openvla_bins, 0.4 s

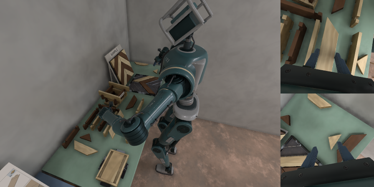R 179 -318 1497, -28 42 86, 83 -34 44, 60. L -164 193 950, 14 39 91, 96 16 -22, 47. Base. Camera 837, -2 -77 -64

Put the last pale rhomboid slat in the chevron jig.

170 122 137 127 172 157 139 128 128 128 128 128 128 90 128 128 128
